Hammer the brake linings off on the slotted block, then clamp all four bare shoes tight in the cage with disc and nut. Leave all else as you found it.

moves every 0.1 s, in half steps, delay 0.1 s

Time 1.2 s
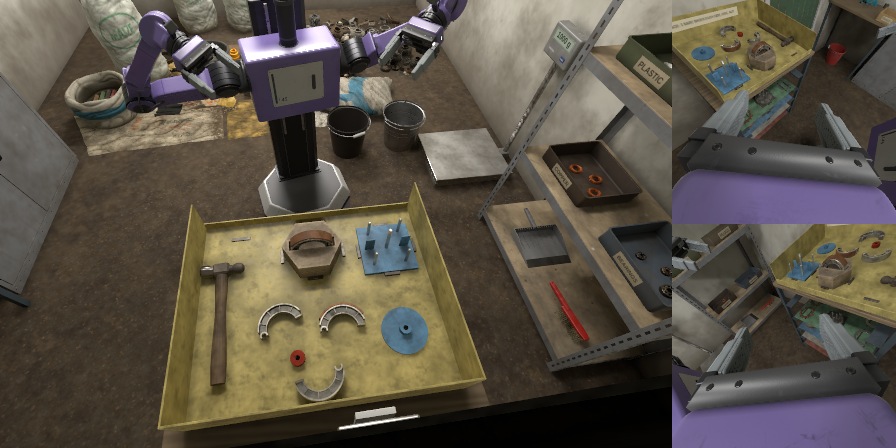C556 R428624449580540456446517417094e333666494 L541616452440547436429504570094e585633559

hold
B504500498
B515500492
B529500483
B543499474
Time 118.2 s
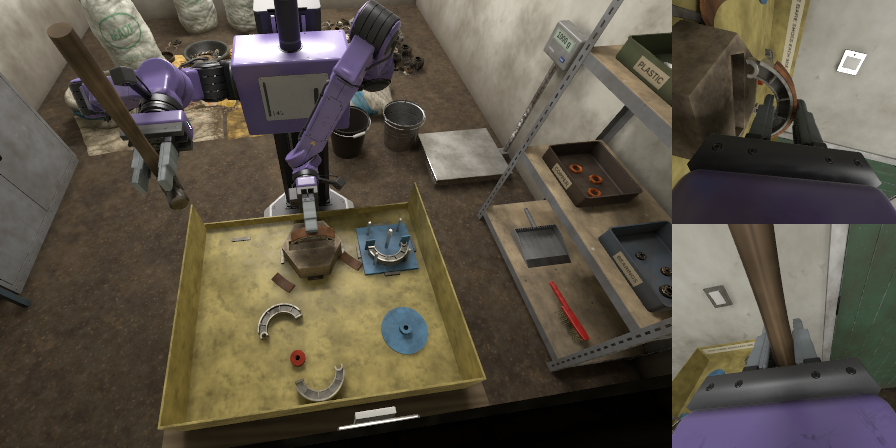C556 R431593331514514402401500485027e356618424 L488658351514514402503401486029e522585437

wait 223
L497506503500500496500
L494512504499500491500
L492518503500500489500
L493518502500500489500
L496514500
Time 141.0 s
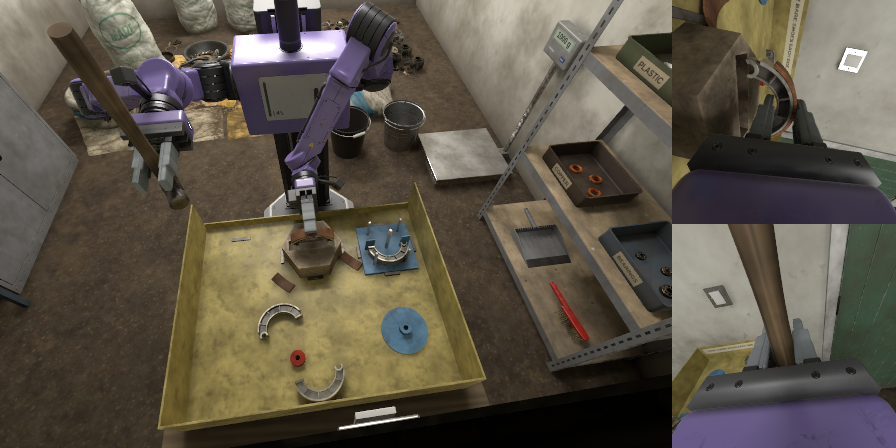C556 R431593331514514402401500485027e356618424 L487660351515514402498401486029e518586436

L498510499
L500506500498500499500
L499504502494502500500
L500506504492502499500
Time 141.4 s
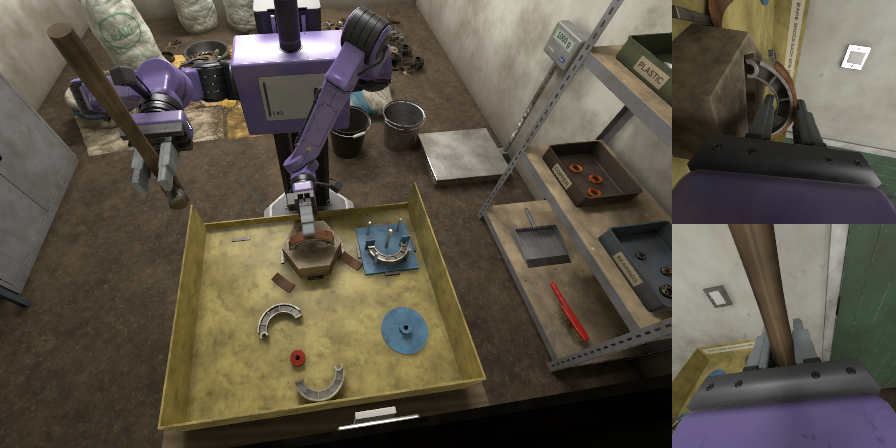C556 R431593331514514402401500485027e356618424 L487662351515513402496401486029e517587435

L500508504490500498500
L500510506490500498500e485516490
L500510506492500499500e492518486
L500510504e498514489
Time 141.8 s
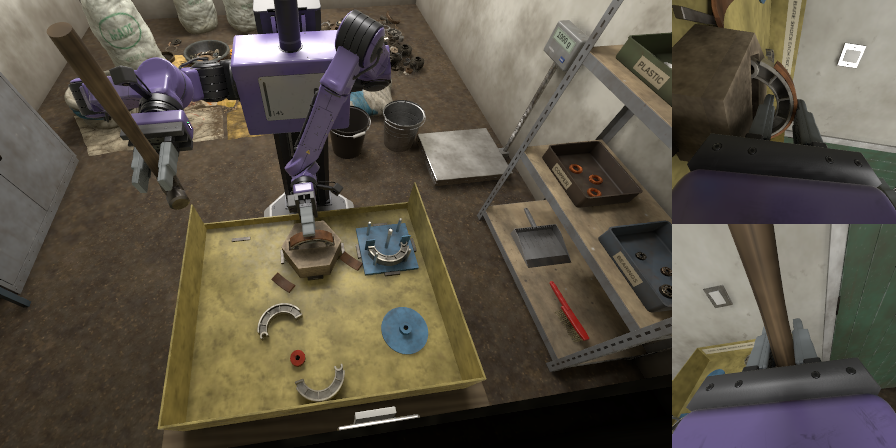C556 R431593331514514402401500485027e356618424 L486664352515507401495400492029e514590434

Le498508495
hold
hold
hold
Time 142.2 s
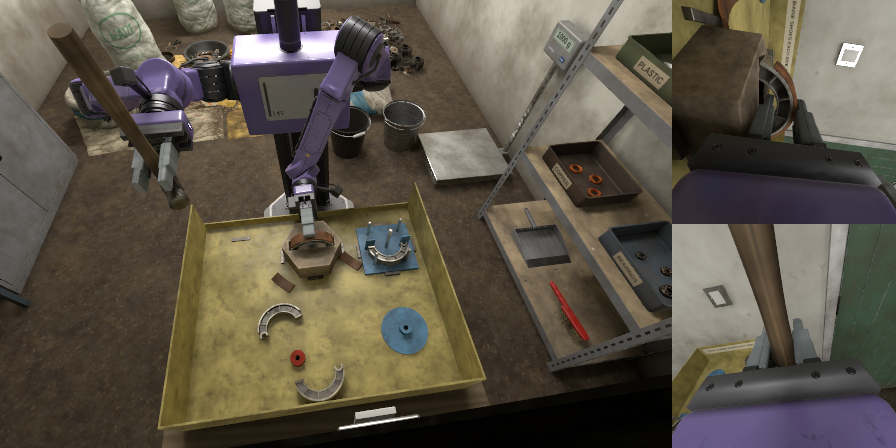C556 R431593331514514402401500485027e356618424 L486665352515506401495400493029e514590433

hold
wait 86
L500498500500500500510
L500498500504500500507
L501504498513500501504
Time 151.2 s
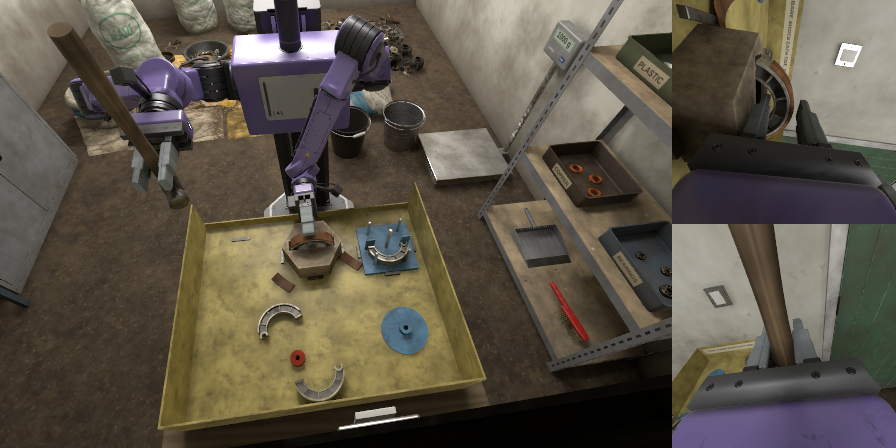C556 R431593332514514402401500485027e356618424 L486665352515507401495400493036e514590433

L502502494518500503500
L500502494525500503500
L502506494526500504500
L501506496525500503500
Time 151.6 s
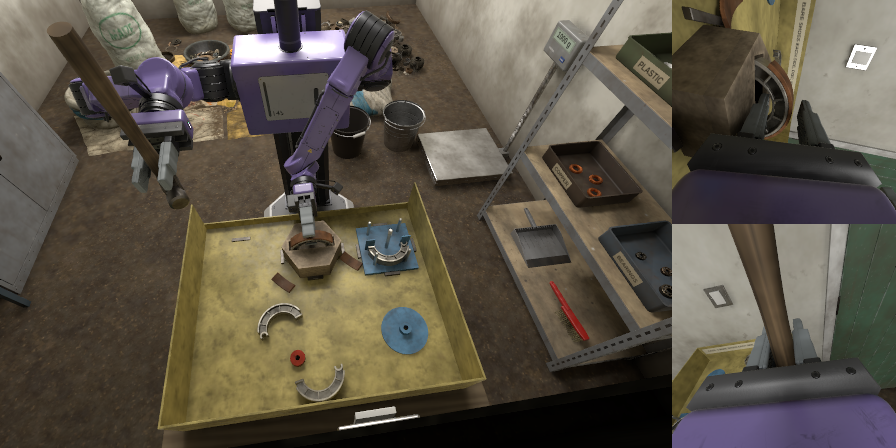C556 R431593331514514402401500485027e356618424 L486665351515520403497402480041e521588434

L500504504516500502500
L499500514506500500500
L497494525
L497490529e501490509
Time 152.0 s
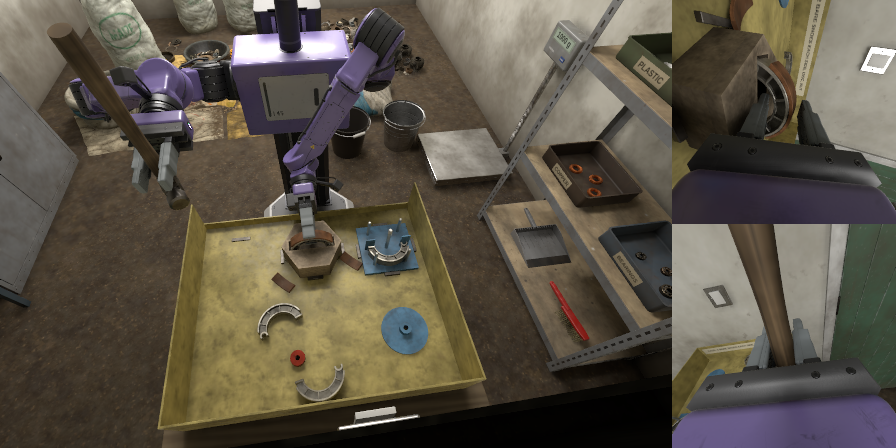C556 R431593331514514402401500485027e356618424 L486665352515526405497404473042e524587434

L496490533
L496490533
L497492525
hold
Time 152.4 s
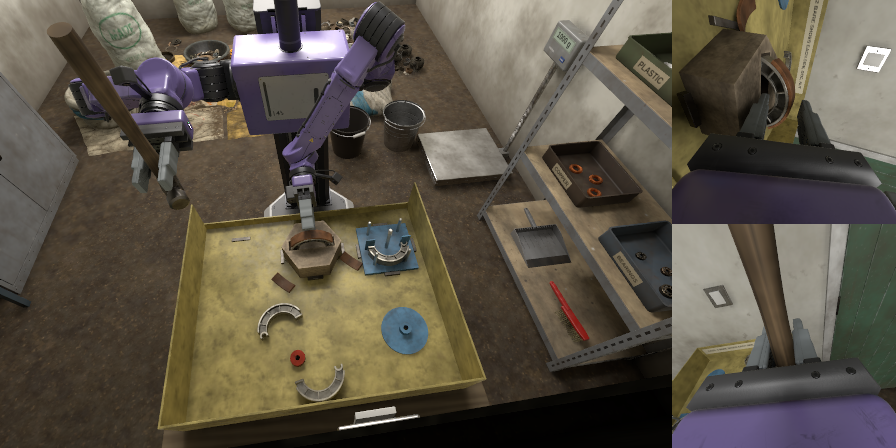C556 R431593331514514402401500485027e356618424 L486664358514526405497404473042e524585436

L500498504
hold
hold
L498492521501500503500
L500484539501502509500
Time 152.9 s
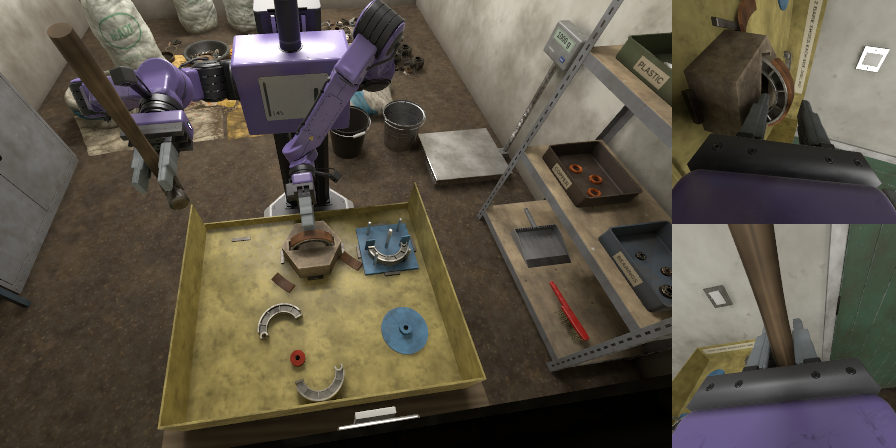C556 R431593331514514402401500485027e356618424 L485663358515526405498404473042e524584437

L508476540504506529500
L521476528505510549500e613494514
L532478512508512568500e655514511
L537482504510514575500e673534514
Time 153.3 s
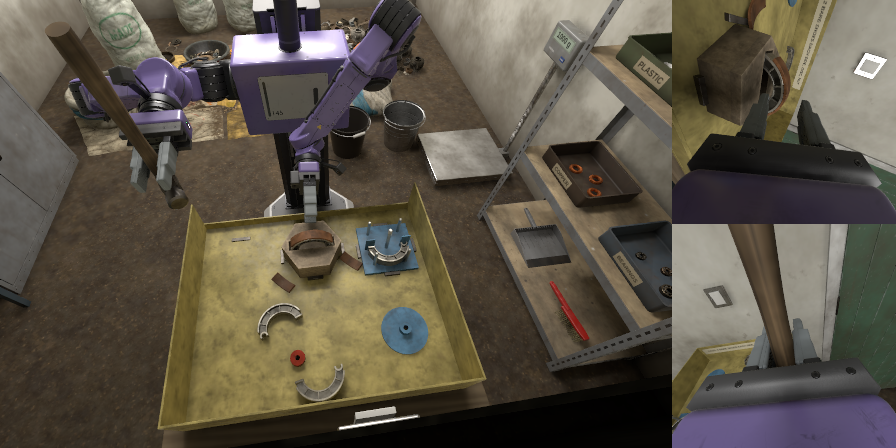C556 R431593331515514402401500485027e356618424 L488659364503531405519407470042e540582440

L539482500511514577500e677554524
L539480500511514575500e673572535
L539478500513514576500
L540476501518514576500
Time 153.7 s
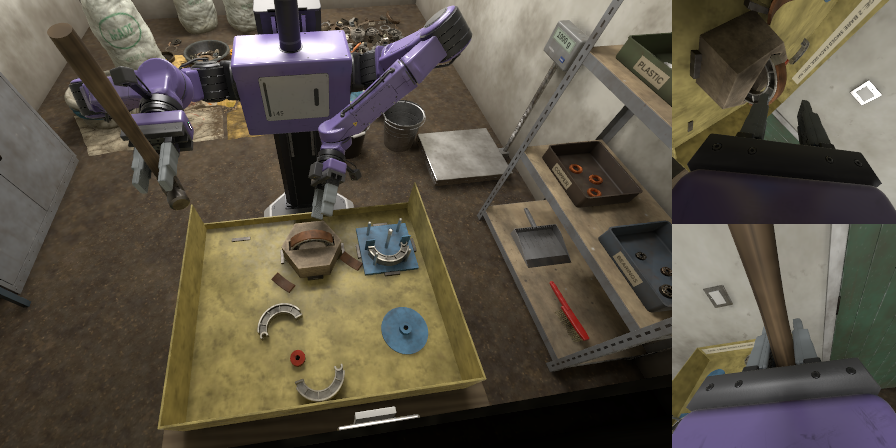C556 R431593331514514402401500485027e356618424 L494656364480535408556427460042e570593445

L540476501522514575500
L542476501526514572500
L542476501528512571500
L542474501530512572500
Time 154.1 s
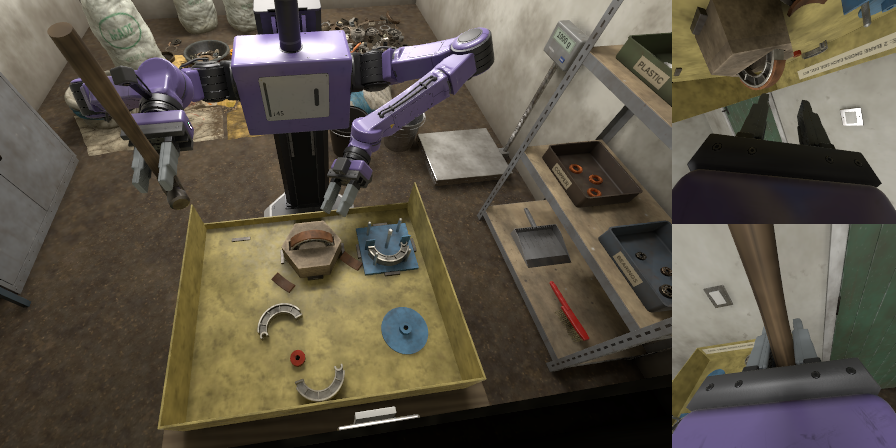C556 R431593331514514402401500485027e356618424 L502652364457534416577465447042e590608457

L542474501534512571500
L542474503538514568500
L542472501541514565500
R501498503 L542468501544512564500
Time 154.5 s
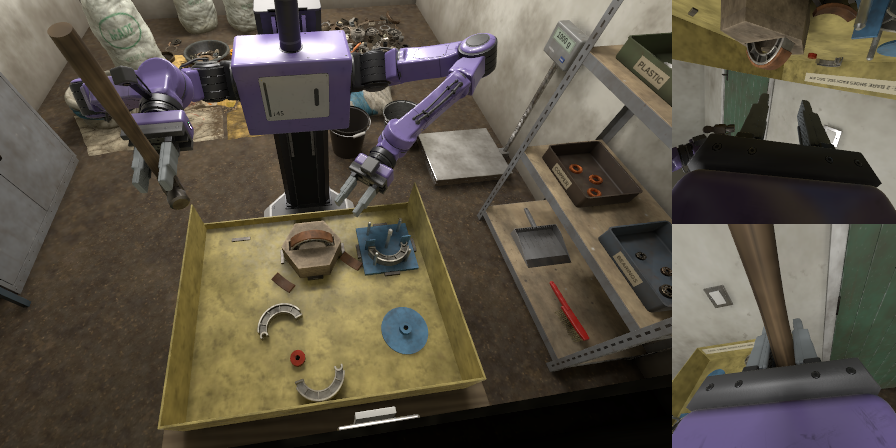C556 R432593331514514402401500485027e356618424 L509648364438530428578512438042e595611466

R511498504499500508500 L548466499546512563500
R529500509497500518500 L551466501550512560506
R557502514493498534500 L553468501551512556500
R581506519488498547500 L555468502556512554507
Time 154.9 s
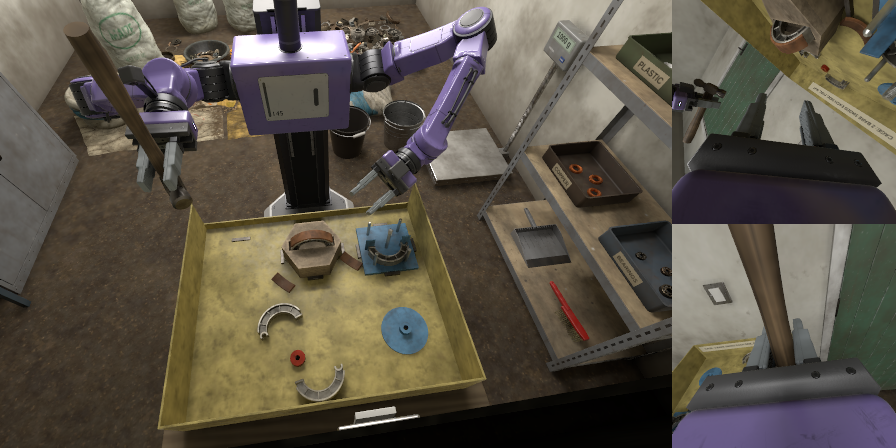C556 R435593332513514402402490485027e359616422 L518643363423524440561555444048e589598469

R597510521487498555500e558472460 L555468502560512551500
R601516522487500561500e565472459 L555466502563512548503
R601524522487500561500e574472460 L554466500564512544500
R602534525487500561500e577474463 L556466500566512541500
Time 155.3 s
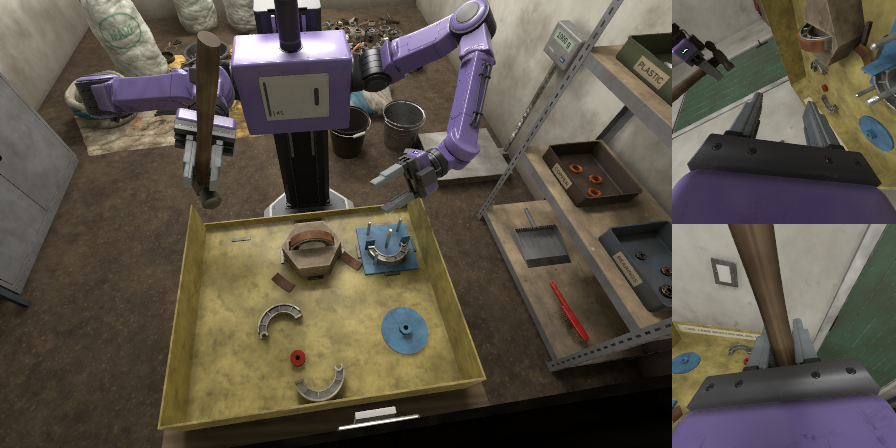C556 R453597335510510401411455487027e370611415 L528637363413519454537587467058e586595466

R602544525489500562500e582476465 L558466499569512538500
R603554523489500562500e588480468 L560466500571512534500
R603566523491500563500e591486469 L560466500572510530500
R601574522491500561500e599492472 L561466498573510526500
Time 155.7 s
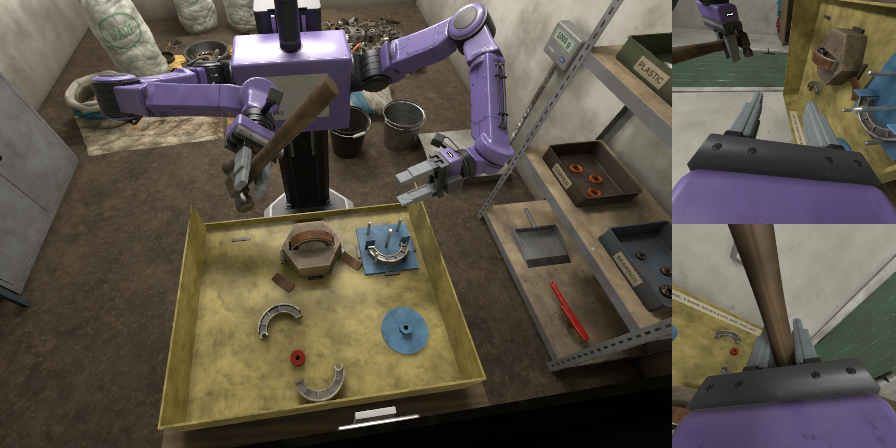C556 R473607339506506400438422492027e385608409 L540630363406517469514598511058e584596461

R596580523492502559500e603498473 L561464498576508521500
R594586524493502557500e605504479 L561464498577508517500
R590588522491504557500e610512483 L561464498576506515500
R584586522492504553500e603518489 L556468498572506513500
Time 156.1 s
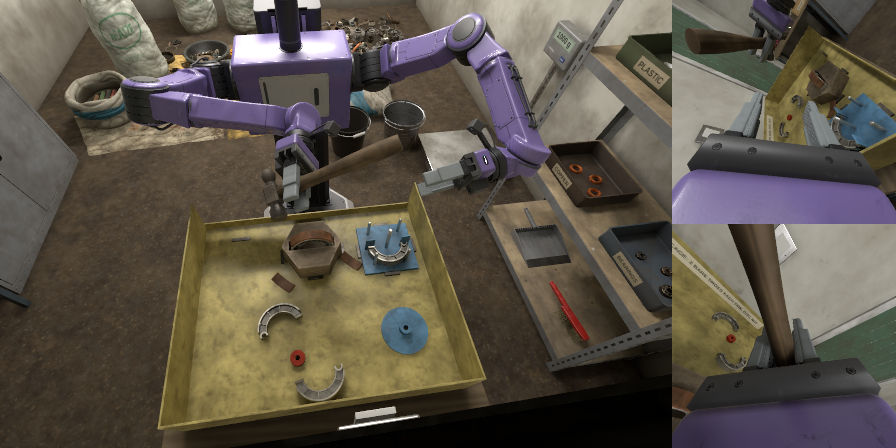C556 R487621342503503400465407496027e403608405 L549625362404519480507587548058e583599453

R569570516494502543500e586520493 L546474498558504510500
R549550513497500531500 L530482499541502505500
R525526508500500517500 L514488501523502502500
hold
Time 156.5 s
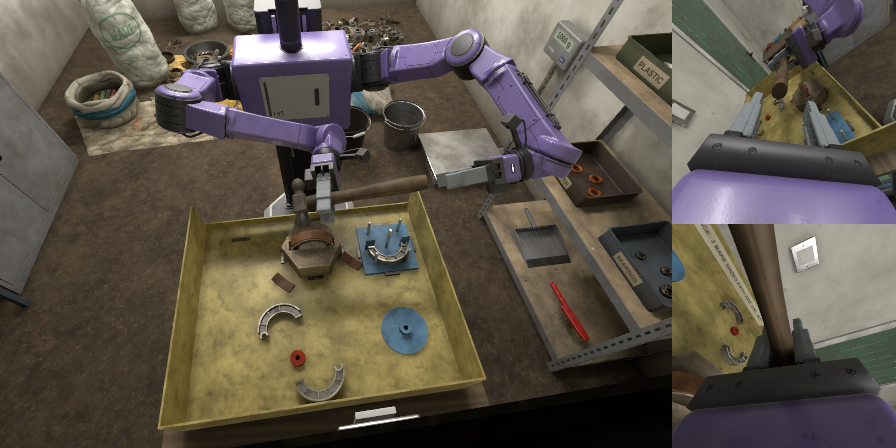C556 R498631344501500400485401500027e415611404 L556621361403519488505570571058e582604448

L499498502502500501500
hold
hold
R499498502499500502500 L499498502
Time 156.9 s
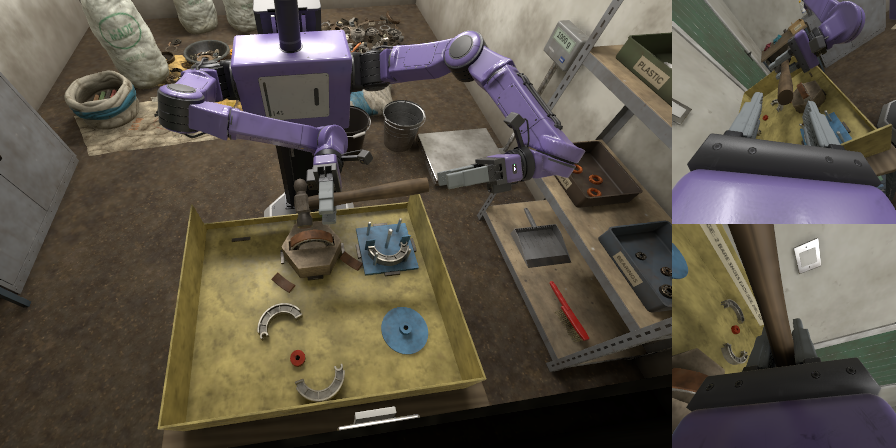C556 R498632344501501400486401499027e416611404 L556621361403519488505569572058e582604447

hold
L487500501502502501500
R499496502 L471504497506502502500
L451506494507504505500
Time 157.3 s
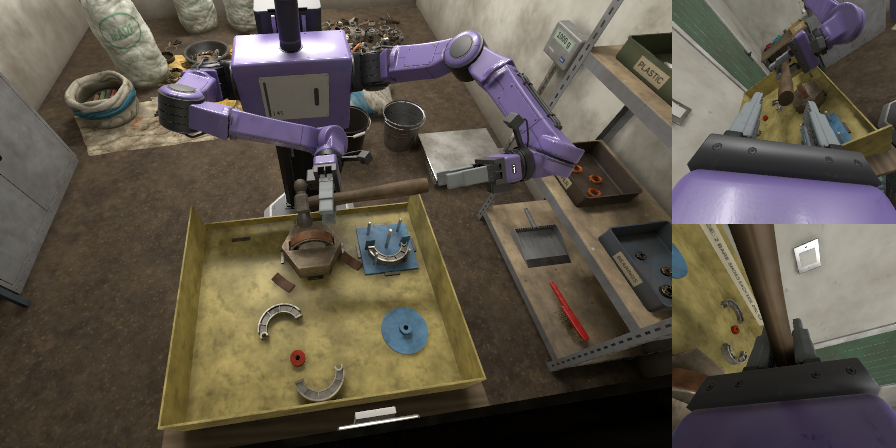C556 R498632345501500400486401500027e416611404 L554621361402519489505569573058e581604447

L438508493507504505500
L432510493
L431510495504502501500
L433510495
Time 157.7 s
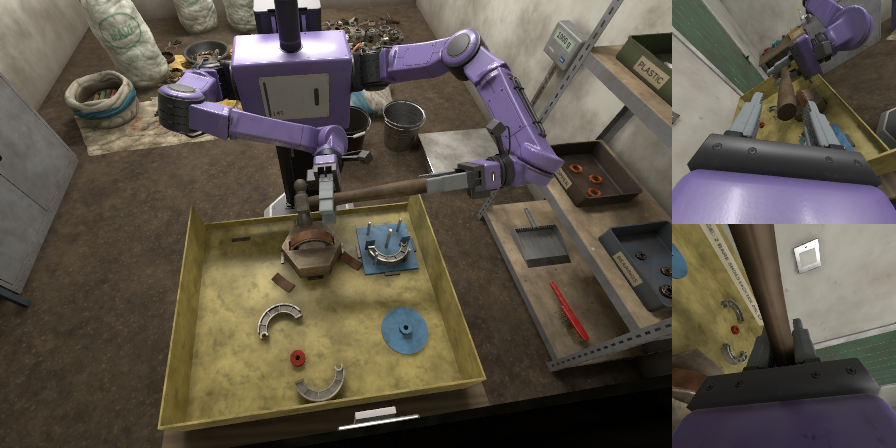C556 R498632344501500400486401500027e416611404 L543623360402517491505566575058e579602446

L437510497
L441510496
L452508496
L467506498
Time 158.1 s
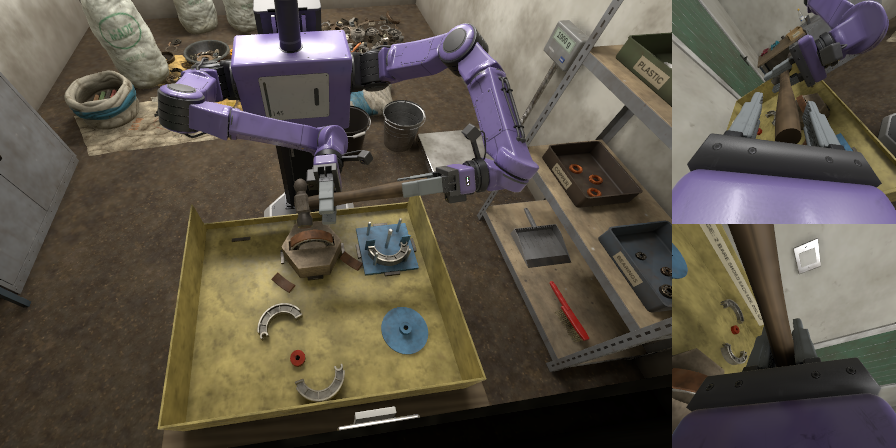C556 R498632344501500400486401500027e416611404 L533625359402517492505566575058e577599445

L481502499
hold
hold
L501500503500500500460
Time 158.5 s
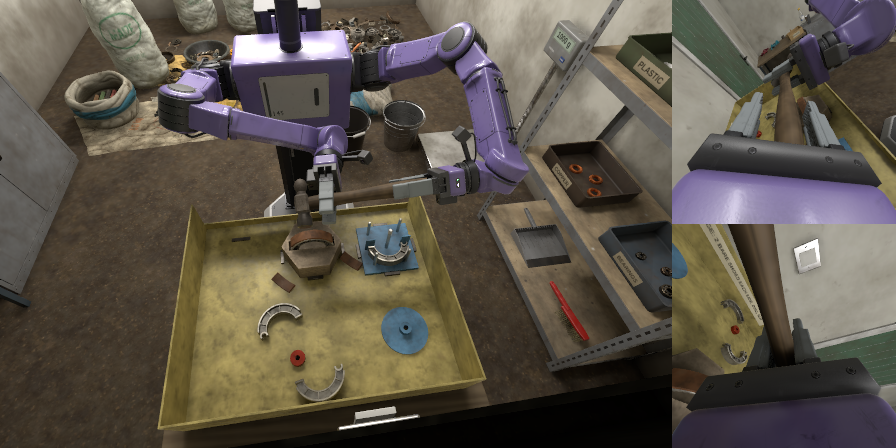C556 R498632345501500400486401500027e416611404 L530625358402517492505566575058e576599445

L501500503500500500460
L499500502500500500460
L499498502500500500490e494494500
L499498502500500500490
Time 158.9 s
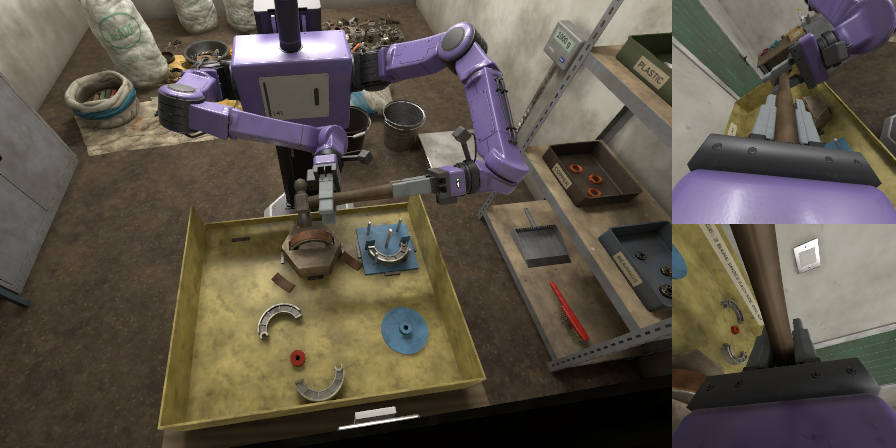C556 R498631344501500400485401500027e416611404 L530626359402517492505566575025e576598445

L499496502500500500490
hold
R499498502500500504500
hold
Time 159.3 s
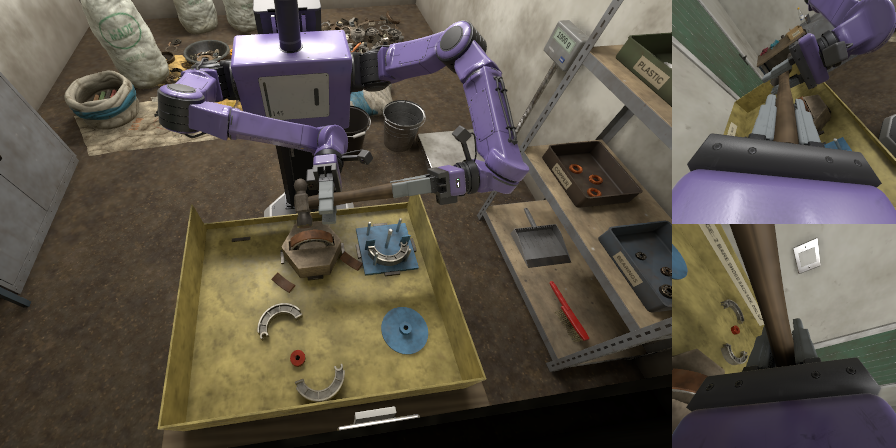C556 R498631344501501400485401499027e416611404 L530626359402517492505565575025e575598445

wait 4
R498490499499500502540
R496480499499500502540
R495468496499500502540
R497464497 L498494499504496506500
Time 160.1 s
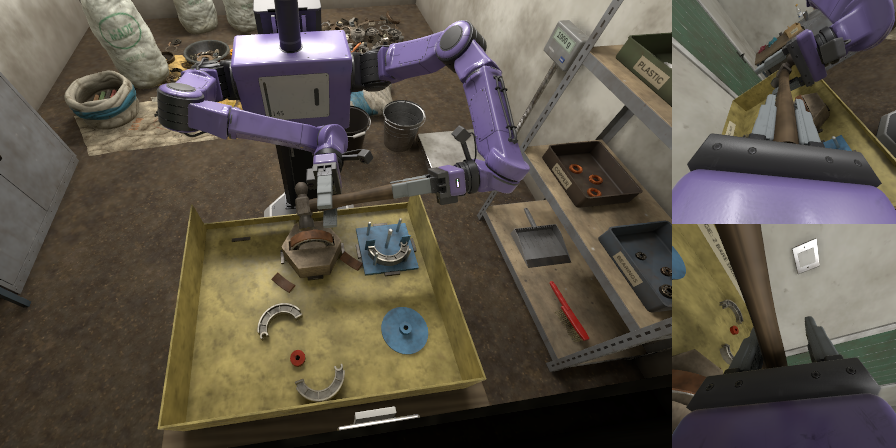C556 R497630344501500400485401500081e415610404 L530626359402520492507565576025e575597445

R511466504501500498500e507490505 L500496504539488509500
R528472511501500496500e522498504 L499500508579480507500
R540478518502500494500e535504503 L497502514611476507500
R544480519502500494500 L494502515621476509500
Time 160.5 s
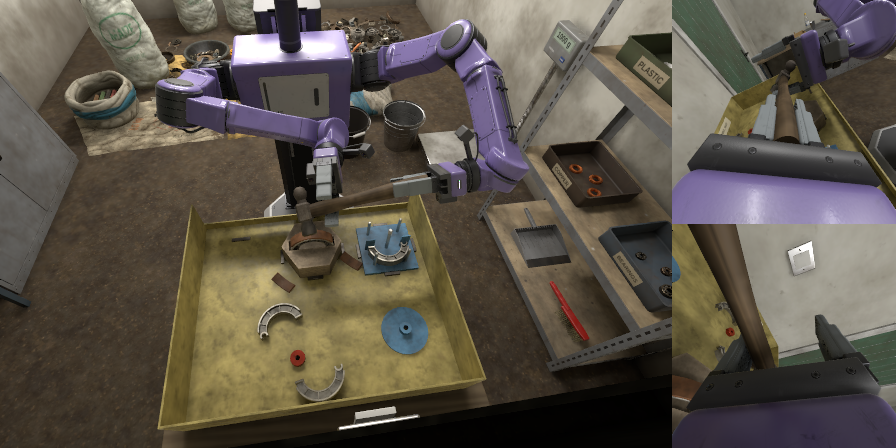C556 R500625344501501400485401499083e418609405 L531624359402515489496543590025e575596447

R545482517502500494500 L494500515625476510500
R541482516502500494500 L492502514618478512500
R530486512 L494504510585484507500
hold
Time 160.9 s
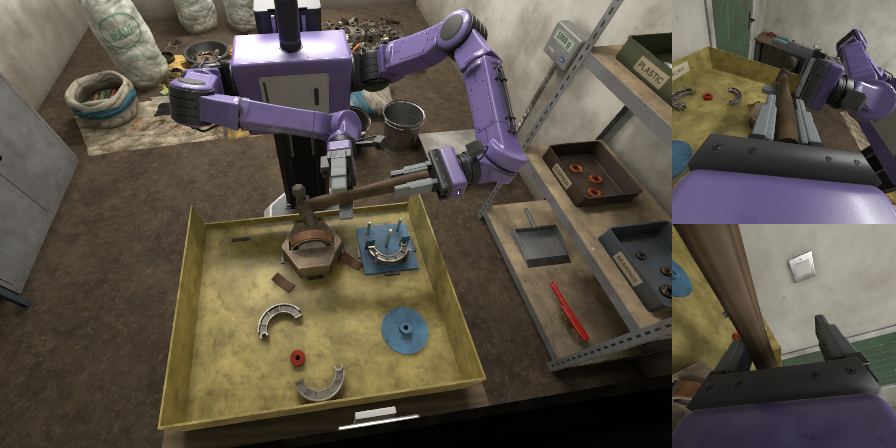C556 R507623347501502400482402497083e424608406 L530623361403517485481473594025e574592450

hold
hold
hold
R497436497e495482507 L496466500498502521500
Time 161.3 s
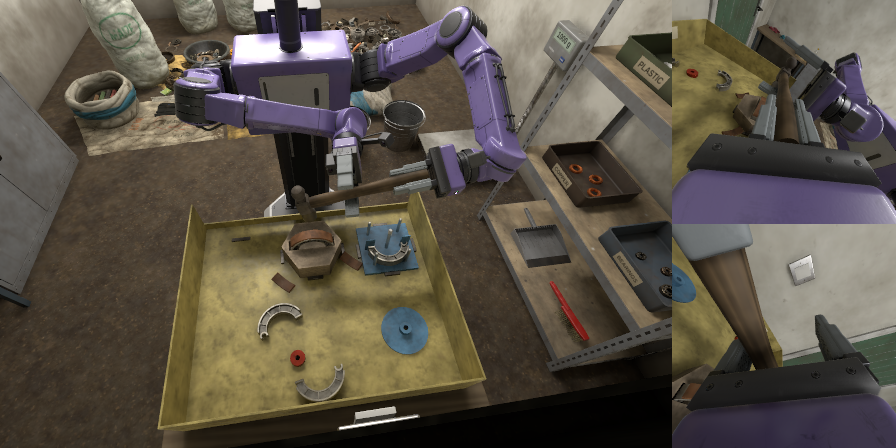C556 R508623348501502400482402497083e425608406 L530623361403517485479462590025e574592450

R494378493e492462516 L494426498494502547500
R493328491e490444526 L492392493491502567500e532540495
R494350493e497452525 L490412494492500564500e523536492
R496514494e500508496 L489538496499500508500e500516483
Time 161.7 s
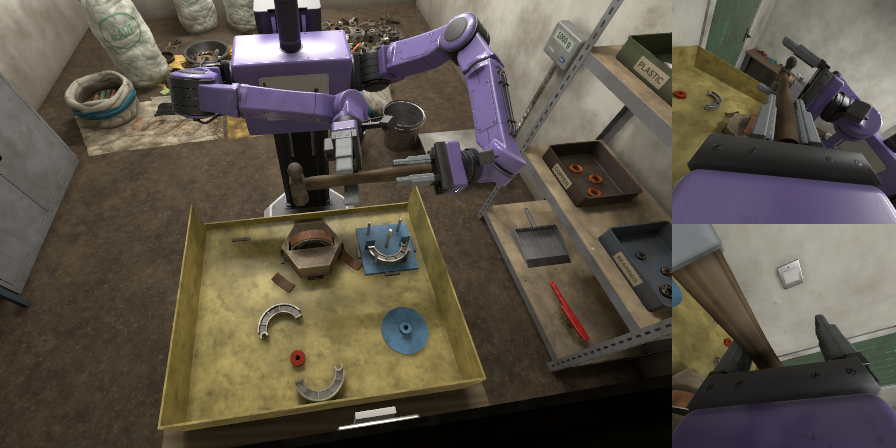C556 R507604346501502400483402497083e423601410 L530610360402488486491461592025e579598449

R499712497e509578465 L491686496510498446500e471494469
R503866497e531644448 L490798494518498400500e436478449
R503870499e548658461 L490796494518502400500e419478438
R500642506e518562486 L497614501506504464500e472498474
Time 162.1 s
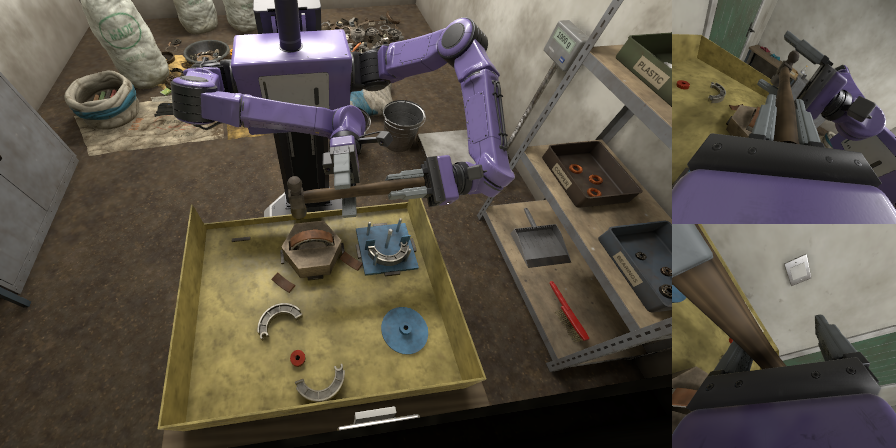C556 R507638344500502400482402498082e427619403 L528640359403520484477461589025e571596442

R499370508503500499500e482442514 L510398506493500536500e534512524
R501160509e461356540 L511236511484504584490e563514553
R501136515e475360553 L506208517483504594490e555518545
R496348509e489444522 L503388514494504536490e524510516
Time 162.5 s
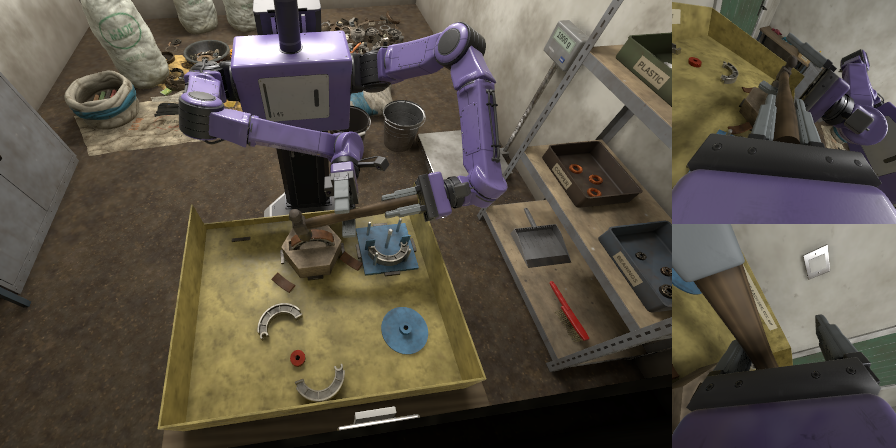C556 R507620345500502400482402498083e423605408 L528624358401499484486461591025e578598447

R500630500e508548479 L501610503508502462490e481496484
R502846490e529636453 L495776490517500406500e439482453
R502870490e546658460 L494790489517502401500e419480438
R499636502e517560485 L497606501506504464500e472494474
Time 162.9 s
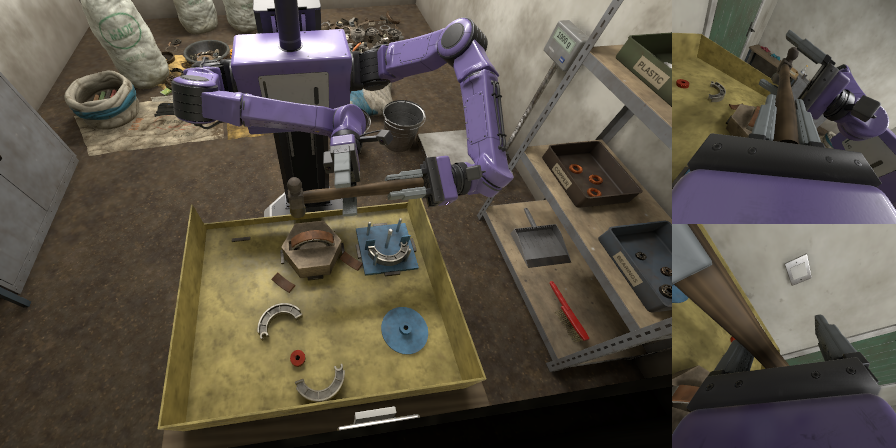C556 R507639345500502400482402498082e427619403 L528641358403520484477461589025e571596442

R496362509e480438514 L509394510494502536500e534510522
R499154508e461352540 L508230514484504586490e563514553
R499134513e473358554 L504206517482504596490e557520546
R498346506e489442524 L505386510494504538490e523514518
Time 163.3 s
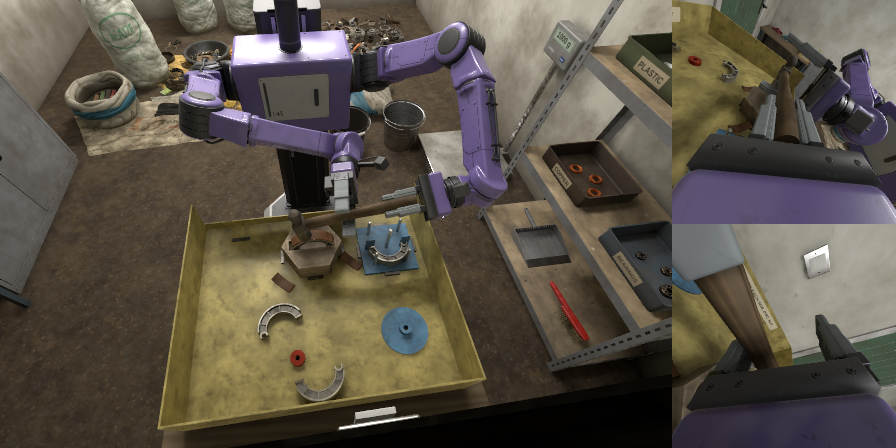C556 R507620345500502400482402498083e423605408 L528625359401499484486461591025e578598447

R502628501e508548479 L502606501507502464490e482496485
R503844493e529636453 L495770490517500408500e441482453
R501868492e544658459 L493784491516502403500e421480439
R499638504e517560485 L497602503504506467500e472498474
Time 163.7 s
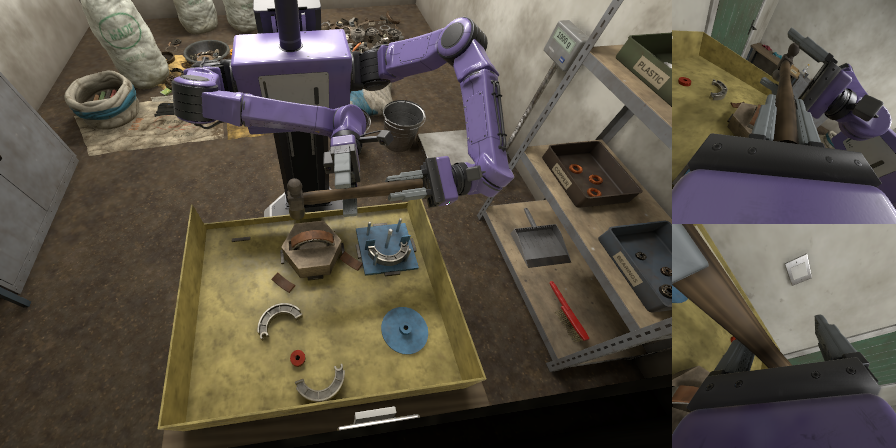C556 R507639345500502400482402498082e427619403 L528641358404520483476461589025e571596442

R498362510e480438514 L509392510494502536500e534512522
R501152509e461352540 L508230512485504582490e561512552
R499134513e473358554 L504206517483504594490e557518546
R498344506e489442524 L502386511494504538490e524512516
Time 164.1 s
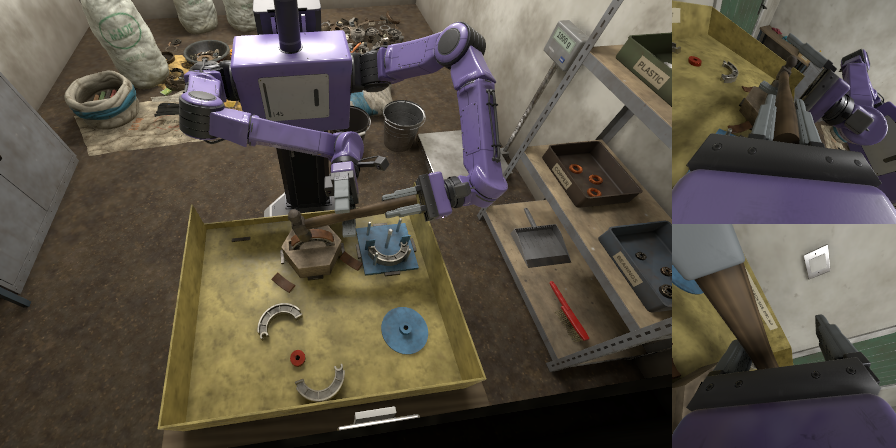C556 R507620345500502400482402498083e423605408 L528625359401500484485461591025e578598448

R500628500e507548481 L502604501507502466490e481496482
R501844492e529636453 L497768490516500410500e440482451
R502868490e546658460 L493784491516502403500e421482439
R499638502e518560486 L497602503505506465500e472500472
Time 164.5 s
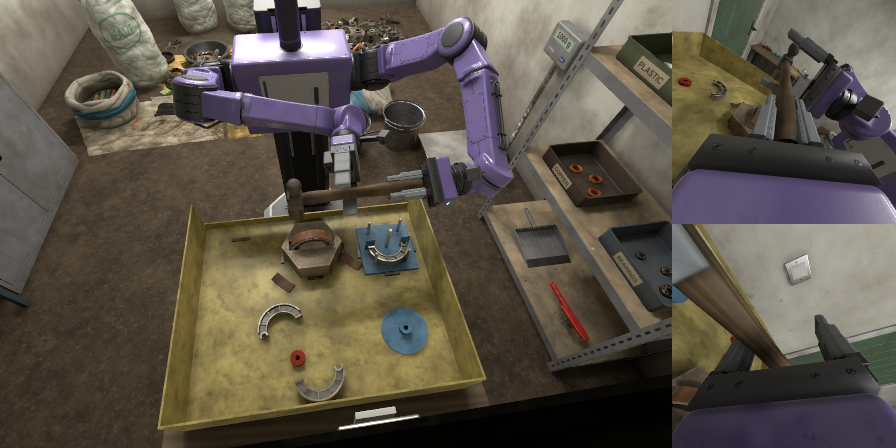C556 R507639345500503400482402497082e427619403 L528641358404520483476462589025e571596443

R499362508e482438514 L509392510494502536500e534514522
R501152509e461352540 L510226513486506587490e564516551
R501134515e473358554 L506202517483506599490e560522545
R497344507e487442523 L504386512493506540490e527514515
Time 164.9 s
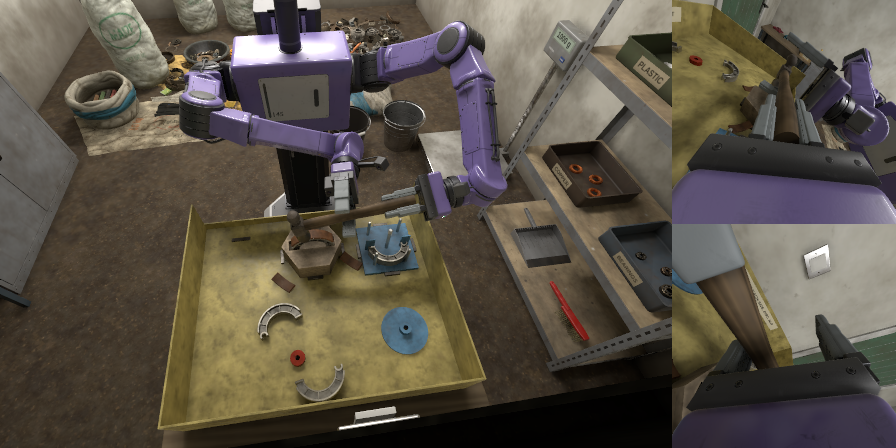C556 R507620345500502400482402498083e423604408 L528625359401500484485461591025e577598448

R498628499e508548479 L502604501507502466490e483498483
R502844490e530634451 L497768490516500410500e441484453
R502868490e546658460 L495784492516502403500e421482439
R499636502e518560486 L499602504505506465500e472498474
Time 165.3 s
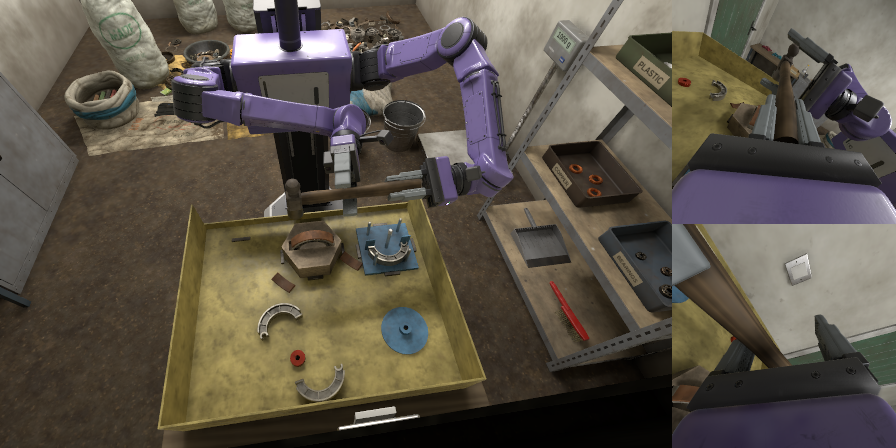C556 R507639345500503400482402497082e427619403 L528641358403520484477461589025e571596442

R496360509e480438514 L509392510494502536500e534512522
R499152508e461352540 L508226512486506587490e567518550
R501134513e473358554 L507200516481506598490e560522545
R500346506e489442524 L506384513493506540490e527516515
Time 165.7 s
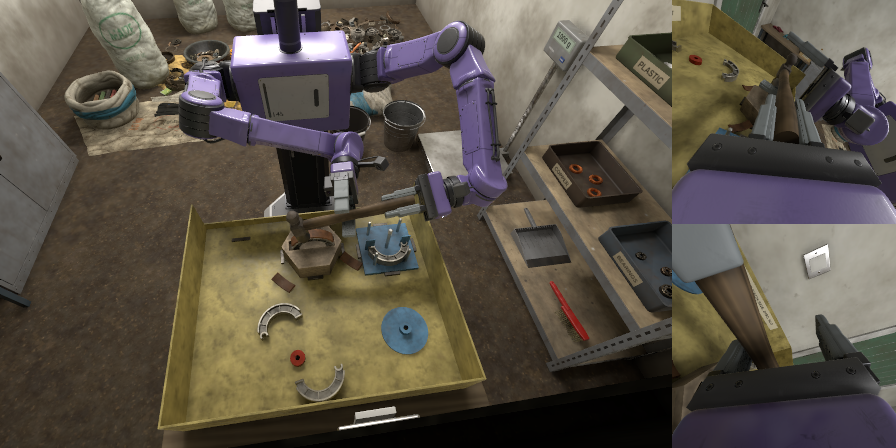C556 R507620345500502400482402498083e423604408 L528625358401501484485461591025e577598447

R500628500e508548479 L502604501507502466490e483498483
R501844492e530636451 L497768490516500410500e441484453
R501868492e546658460 L493782491516502403500e421482439
R499636502e518560486 L499604504507506466500e472498474
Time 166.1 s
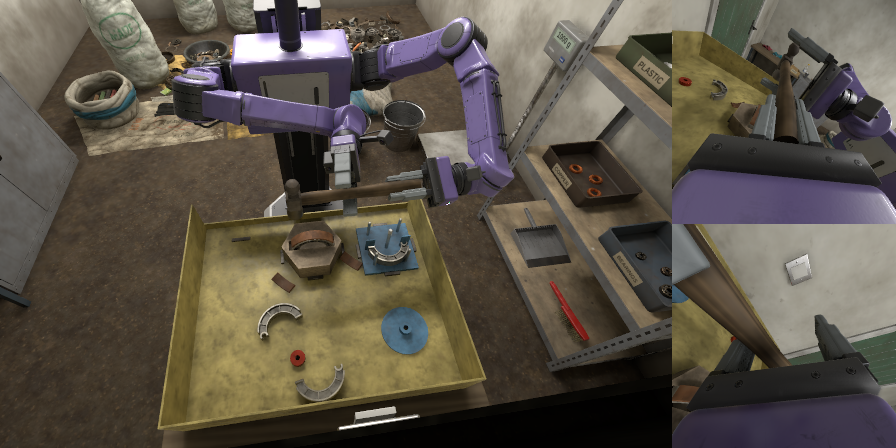C556 R507639345500503400482402497082e427619403 L528641358404521484477462589025e570596442

R498370512e480440514 L508394512495502530500e528502526
R497204525e457370533 L511240528492504538490e532460573
R494204543e462378541 L503208546495506513490e504432583
R490296532e479422533 L497292540501504492490
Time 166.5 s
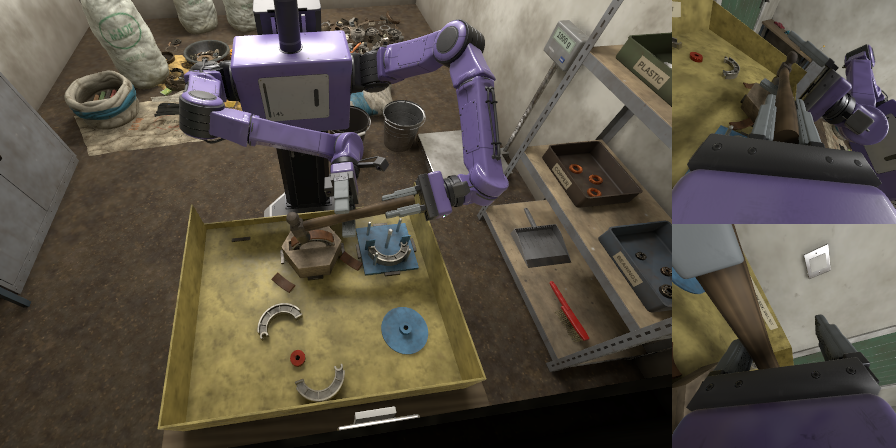C556 R507624347500503400482402497083e423606407 L529626360402515485480461590025e573591450

R489400513 L495396519504502491490
L499470502
hold
R501494496
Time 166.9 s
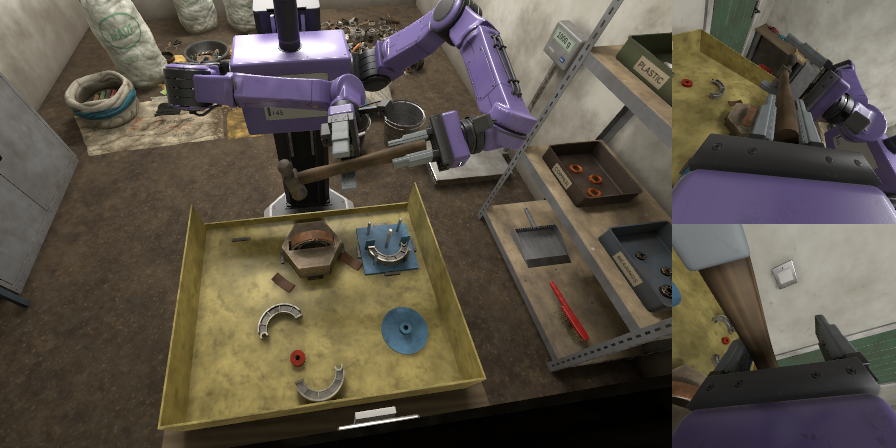C556 R506606350501503400481402497083e422602409 L528607363403520485478461590025e571586454

L501494509499502502500
hold
hold
hold
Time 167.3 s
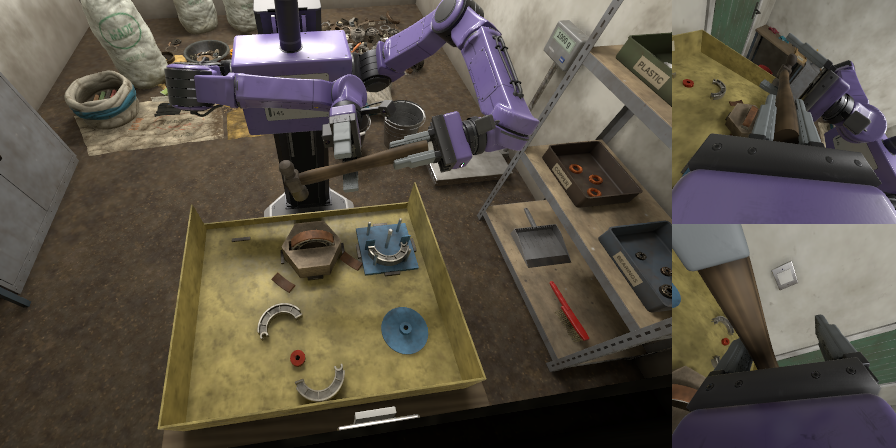C556 R506606350501503400481402497083e422602409 L528607363403520485478462590025e571586454

R499496497
hold
R496490500 L502496505500502506500
R494470493 L506490496494502526500
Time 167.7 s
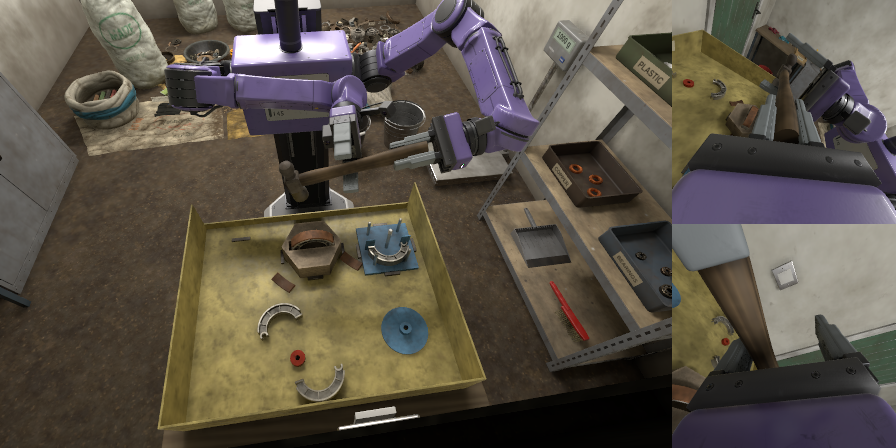C556 R507606350501503400481402497083e422601409 L528607363403520485478462590025e571587454

R493446484 L511484487489502549500
R500426478e502482511 L514480482484502569500
R505444481e508490507 L514500482485500565500
R506582485e507536481 L511598487494500510500e512542468
